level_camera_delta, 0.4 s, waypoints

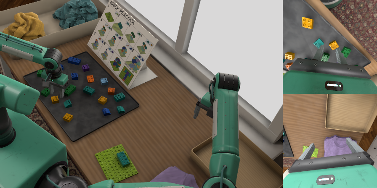R 352 947 766, 0 100 0, 81 0 -58, 110. L -282 1151 1055, 0 100 0, -93 0 37, 43. Camera 1225, 7 73 68, 100 -10 0

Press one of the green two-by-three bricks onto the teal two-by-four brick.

R500499500 L434523561501518500500
